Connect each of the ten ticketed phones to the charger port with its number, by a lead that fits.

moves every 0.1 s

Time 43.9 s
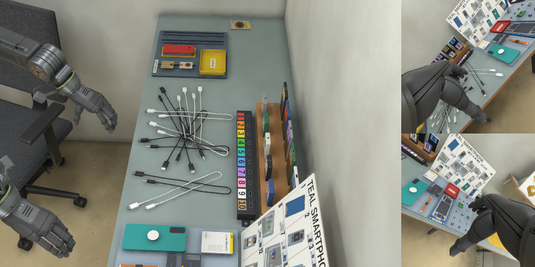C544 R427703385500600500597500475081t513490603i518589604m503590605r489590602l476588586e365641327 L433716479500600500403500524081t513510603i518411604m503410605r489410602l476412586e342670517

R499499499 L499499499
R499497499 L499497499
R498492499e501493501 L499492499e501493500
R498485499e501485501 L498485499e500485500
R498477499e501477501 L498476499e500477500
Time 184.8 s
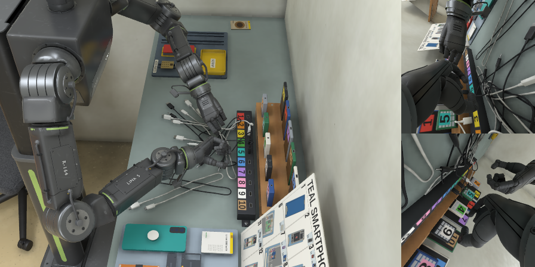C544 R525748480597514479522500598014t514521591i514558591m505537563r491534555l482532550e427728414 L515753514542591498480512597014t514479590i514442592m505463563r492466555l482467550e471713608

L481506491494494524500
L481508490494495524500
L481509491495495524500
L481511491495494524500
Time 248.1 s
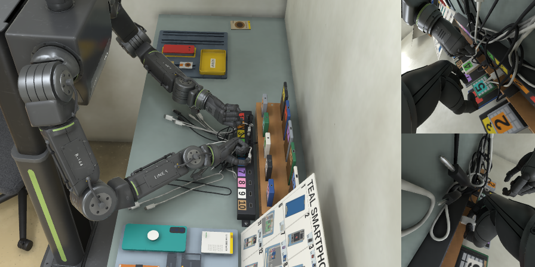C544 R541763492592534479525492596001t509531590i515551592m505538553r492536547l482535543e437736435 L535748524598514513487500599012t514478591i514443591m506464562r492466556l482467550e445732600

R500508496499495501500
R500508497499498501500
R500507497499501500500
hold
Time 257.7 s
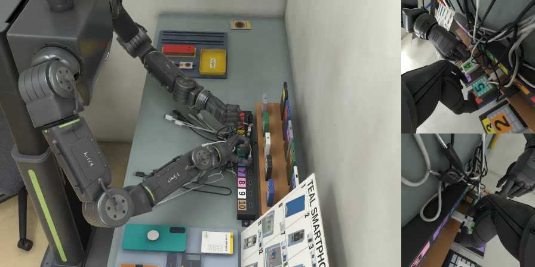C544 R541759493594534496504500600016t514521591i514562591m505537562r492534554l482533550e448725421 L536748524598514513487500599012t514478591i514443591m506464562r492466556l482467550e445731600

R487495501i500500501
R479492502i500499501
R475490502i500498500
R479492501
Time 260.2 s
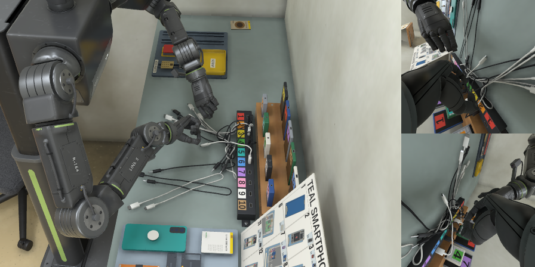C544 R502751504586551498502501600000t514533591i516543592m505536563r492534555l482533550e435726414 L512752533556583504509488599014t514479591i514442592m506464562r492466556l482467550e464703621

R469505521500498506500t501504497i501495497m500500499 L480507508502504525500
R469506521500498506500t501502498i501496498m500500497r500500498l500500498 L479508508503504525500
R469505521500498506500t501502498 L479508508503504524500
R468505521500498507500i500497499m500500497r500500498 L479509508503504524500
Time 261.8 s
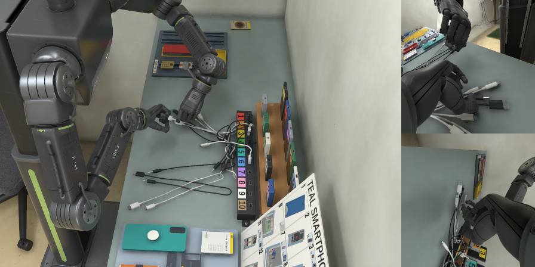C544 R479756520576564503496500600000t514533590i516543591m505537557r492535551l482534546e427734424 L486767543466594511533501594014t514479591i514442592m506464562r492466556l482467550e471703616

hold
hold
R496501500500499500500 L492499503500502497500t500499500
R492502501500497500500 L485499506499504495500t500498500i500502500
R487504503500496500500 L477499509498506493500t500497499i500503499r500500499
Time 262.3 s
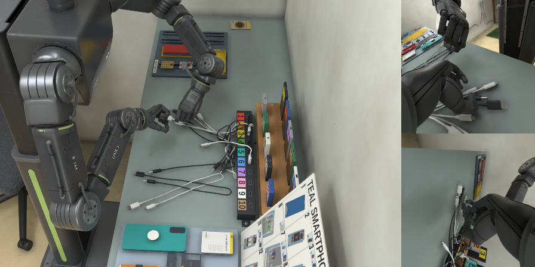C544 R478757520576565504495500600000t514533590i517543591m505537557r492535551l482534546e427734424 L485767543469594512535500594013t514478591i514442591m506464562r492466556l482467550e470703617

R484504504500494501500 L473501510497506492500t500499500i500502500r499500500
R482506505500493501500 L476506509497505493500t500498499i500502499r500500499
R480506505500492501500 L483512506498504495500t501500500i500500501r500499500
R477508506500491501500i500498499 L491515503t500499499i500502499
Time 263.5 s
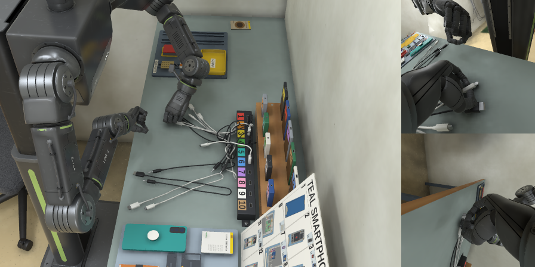C544 R461763526571567522471500596000t514533590i517543591m505537557r492535551l482534546e426732421 L477774547479597511541499591002t515473591i516451592m506464562r492466556l482467550e465703621

Lt500498500i500505500
Lt500501499i500501499
Lt500497498i501503497m500500499r500500499
Lt500494497i501506496m500500498r500500497l501500498
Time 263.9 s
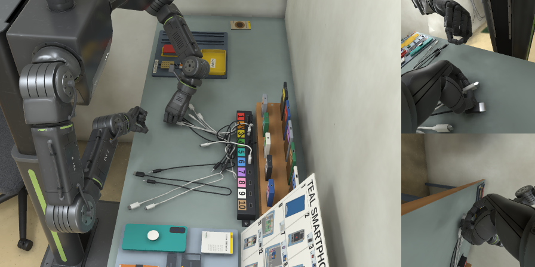C544 R461763526571567522471500596000t514533590i517543591m505537557r492535551l482534546e426732421 L477774547478597511541499591001t515473591i515454592m506464562r492466556l482467550e465703621

Li501506496m500500497
L499497500t500498499i500502499
L498493500m500500497r500500498l501500498
L497488498500499500500r500500498
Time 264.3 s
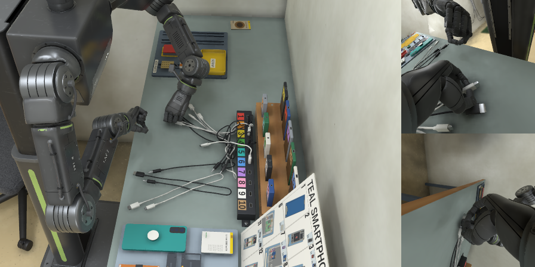C544 R461763526571567522471500596000t514533590i517543591m505537557r492535551l482534546e426732421 L477773547478597511541499591000t515471590i516454591m506464559r492466553l483467548e465702621

L495483496500497500500t501497499i501504498m500500497r500500498l500500498
L494483491500494500500
L492486485500490500500m500500498r500499498l500499499
L491492478500486500500
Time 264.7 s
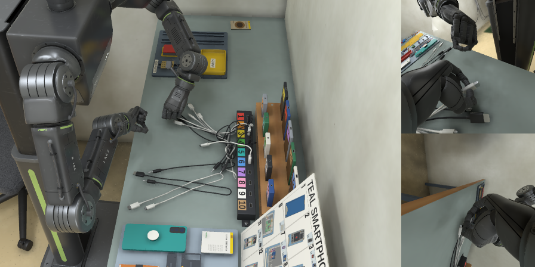C544 R461763526571567522471500596000t514533590i517543591m505537557r492535551l482534546e426732421 L476769545478597510537499593000t515471590i516454591m506464556r492467551l482467546e464701622

L490496474500482500500
L490500473500481500500
L490504476499483500500m500499499r500499499l500499499
L492509481499487500500t500496499
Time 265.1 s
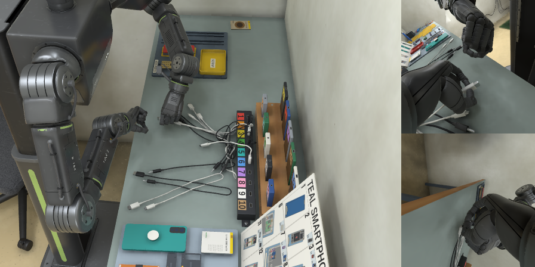C544 R461763526571567522471500596000t514533590i517543591m505537557r492535551l482534546e426732421 L473768537476597506519499598000t515471590i516454591m506464555r492466550l482466545e463703621

L495513488t500497499
L497515494500496500500
L498513498
L499509499t500498499i500502499
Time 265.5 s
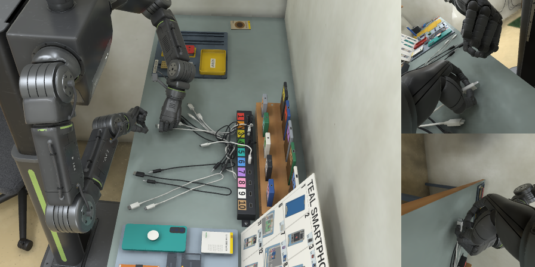C544 R461763526571567522471500596000t514533590i517543591m505537557r492535551l482534546e426732421 L471772533476597503510499600000t515471590i516454591m506463555r492465549l482465544e462706620

L499505499t500499500i500501500
Lt500501500i500499500
Lt500502500i500498500
Lt500503500i500497500
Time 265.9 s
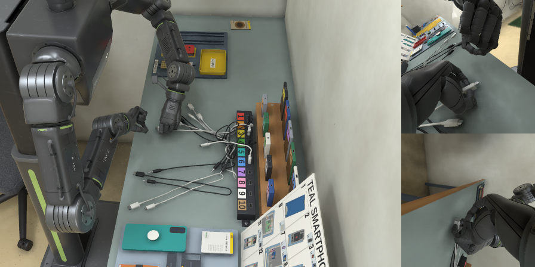C544 R461763526571567522471500596000t514533590i517543591m505537557r492535551l482534546e426732421 L471774533476597503510499600001t515472590i516453592m506463555r492465549l482465544e462707619

Lt500503500i500497500
Lt500505500i499492499m500501503r500500502l500501502
Lt500503501i499493500m500500505
Li499495500
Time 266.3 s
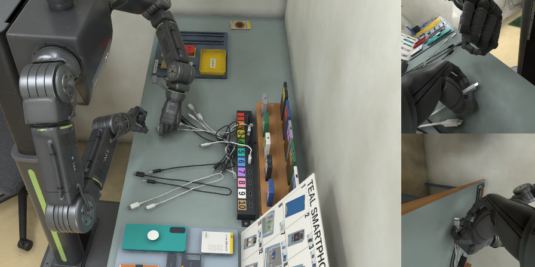C544 R461763526571567522471500596000t514533590i517543591m505537557r492535551l482534546e426732421 L471774533476597503510499600008t515476590i515448591m506463556r492465550l482466545e462707619

Lm499500505r500500502l500500501
L499497500l500500501
L499492500l500500501
L503486500500500501500t500501500i500499500m500500501r499500502l500500501
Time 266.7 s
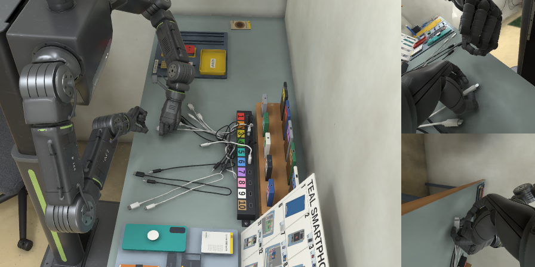C544 R461763526571567522471500596000t514533590i517543591m505537557r492535551l482534546e426732421 L471773533476597503510499600010t515477591i515444592m505464562r492465552l482466547e462707620

L509481499500500503500l500500501
L519483499501500506500t499502500i499497500l500500501
L529489499501500510500l500500501e520498488
L529495498501500510500r500501501l500500501
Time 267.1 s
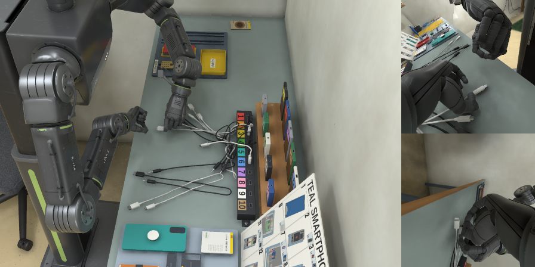C544 R460763526571567522471500596000t514533590i517543591m505537557r492535551l482534546e426732421 L476768533471595504510499600013t514479591i514442592m505463562r491465554l482466548e465705619

L521498499t500501500
L509499499500500503500
L502499500500500501500r500501501
hold
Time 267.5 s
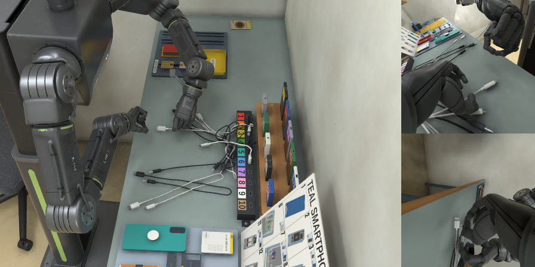C544 R461763526571567522471500596000t514533590i517543591m505537557r492535551l482534546e426733421 L481768533465593504510500600014t514479591i514441592m505463562r491466555l481466549e469705616

hold
R504501503500503500500 L499500499
R509503507500506500500
R515505513500510500500
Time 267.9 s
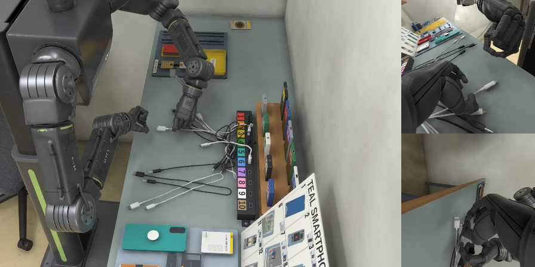C544 R462763526572567520473500596000t514533590i517543591m505537557r492535551l482534546e425733423 L481768533464593504510500600014t514480591i514441592m505463562r491467556l481466549e469705616

R518506516500513500500
R519506517500514500500
R518507516500513500500 L499499500
R514509513500510500500
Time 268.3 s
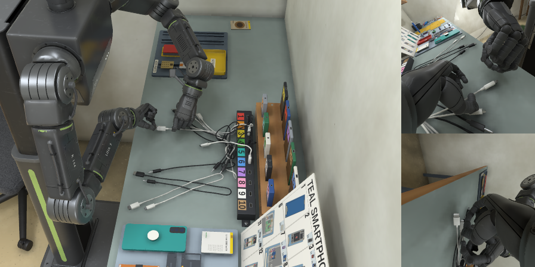C544 R467765531573567511485500599000t514533590i517543591m505537557r492535551l482534546e423738433 L481768533464593504510500600014t514480591i514441592m505463562r491467556l481466549e469705616

R510511510500508499500
R505511506e498504512
R502511503
R501507502
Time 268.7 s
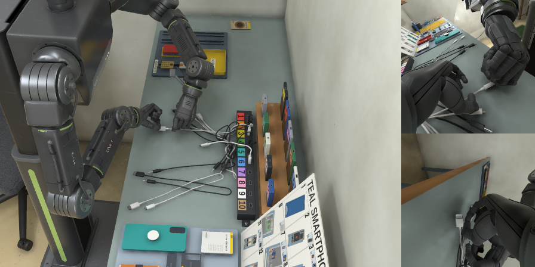C544 R471769534574567504494500600000t514533590i517543591m505537557r492535551l482534546e421740438 L481767533464593504510500600014t514480591i514441592m505463562r491467556l481466549e469705616

R500505502
R499503503
R499504503
R499505504
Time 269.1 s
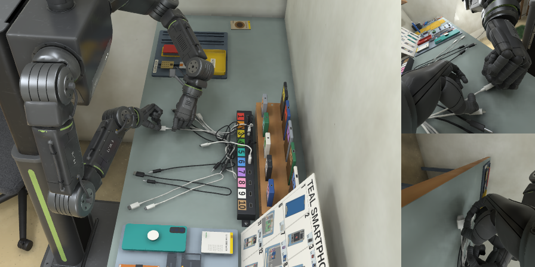C544 R471770536575566504494500600000t514533590i517543590m505537557r492535551l482534546e421740439 L481767533464593504510500600014t514480591i514441592m505463562r491467556l481466549e469705616

R499505504
R500503504
R499502503
R499503502
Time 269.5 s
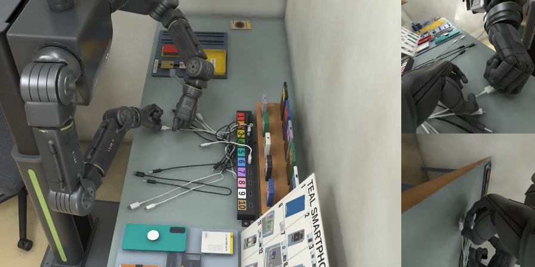C544 R471771537574567504494500600000t514533590i517542591m505537557r492535551l482534546e421741441 L481767533464593504510500600014t514480591i514441592m505463562r491467556l481466549e469705616

hold
R499503501
hold
hold
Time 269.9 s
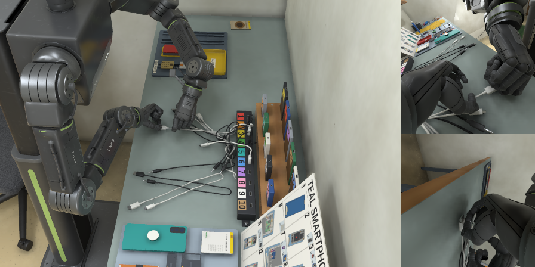C544 R471772537575566504494500600000t514533590i517542590m505537557r492535551l482534546e421741441 L481767533464593504510500600014t514480591i514441592m505463562r491467556l481466549e469705616

Rt501503498i500498499
Rt501507496i500495497m500500499
Rt502509496i501493497m500500498r500500498l500500499
Ri501493497m500500497l500501498 L494500502t500498499i500502499l501501501
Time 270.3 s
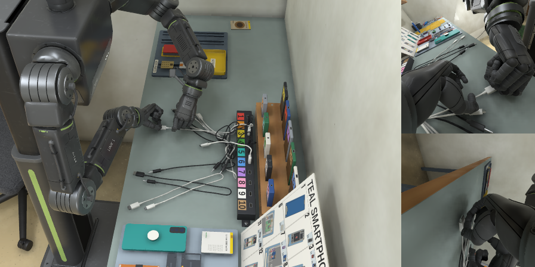C544 R471772537574567504494500600000t514533589i517541590m505537557r492535550l482534546e421741441 L481767533464593504510500600014t514480591i514441592m505463562r491467556l481466549e469705616

R499502499 L485502505500499502500t501495498i501505498m500500499r500499499l501501500
Rm500500498r500501498l500501498 L478506508t500499500i500501500m500500501r500499500l501501501
Rm500501498 L475511508500499503500t500496499i500504499m500500499r500500499l500500499
L480515507t500501501i500499501m500500501r500500501l500500501
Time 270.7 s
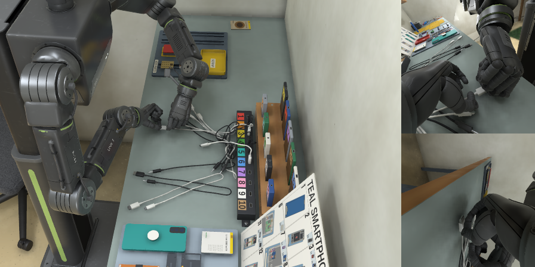C544 R471772538574567504494500600000t514534590i516542591m505537554r492536548l481535544e421741441 L477769534463593503509500600010t514477590i514444591m505464562r491466555l482467550e466705618

L486516503t500499500i500503500m500500499r501500500l500499500
Rt501504499i501497499m500501498r500501498l500501499 L493514501t500502501i500499501m500500501l500500501
Rt501502499i501499499m500500501r499500500l501500500 L496511500
Rm500499502r500499501l501499501 L498508500
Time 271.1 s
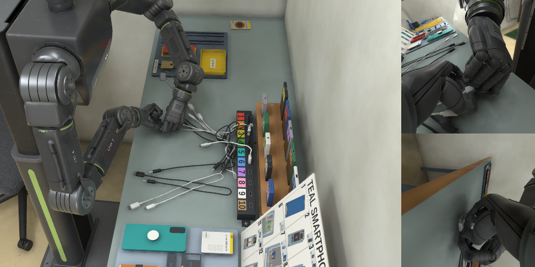C544 R471771538574567504494500600000t514533590i517542591m505538552r492536547l481536543e421741441 L472774536461592503509500600010t514477590i515445592m505464562r492466555l482467550e464707618

Rm500499504r500499503l501498502 Lr499500500
Rt500502499l500499502 L499501499500500500500
Rm500500502r500500502l500499502 Lt500497500i500503500
Rt500501499 Lt500495500i500505500
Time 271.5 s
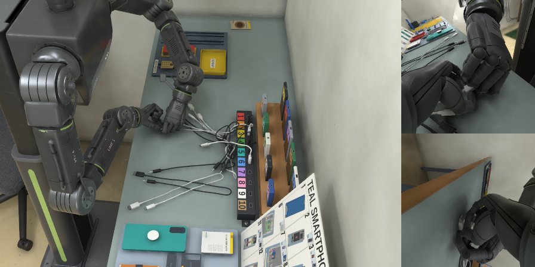C544 R471772538574567504494500600000t514533590i517542590m505537556r492535549l482534545e422741441 L472775536461592503509500600011t514477590i515444591m505464563r491466555l482467550e464707618

Ri500499500m500500501
Li501505500
Li500502500
L499501500t499501500
Lt500497498i501504498m500500498r500500498l501500498
Lt500493497i501508496m500500497
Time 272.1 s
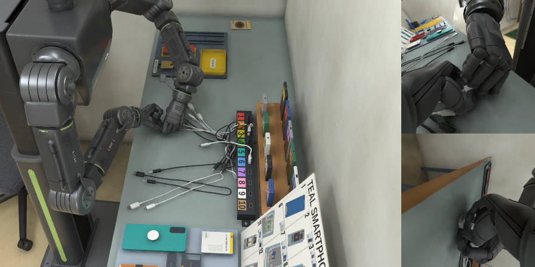C544 R471772538574567504494500600000t514533589i517542590m505537557r492535550l482533546e422741441 L472775536461592503509500600004t515473589i515449591m505464562r491466555l482467549e464707618

Lt501492497i502509496r500500497
Lt501492497i502509496m500500497l501500498
Lm500500497r500500498
Li501510496r500500498l500500498
Lm500500497r500500498l500500498
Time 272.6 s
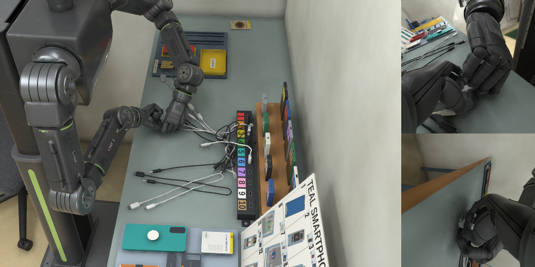C544 R471772538574567504494500600000t514533589i517542590m505537557r492535550l482533546e422741441 L472775536461592503509500600003t515472590i516450591m505464557r492466552l483467547e464707618

Lr500500498
hold
R498498499 Lt502487493i503513492m500500498r500499498l500499498
R496492499 Lt502485492i503515491
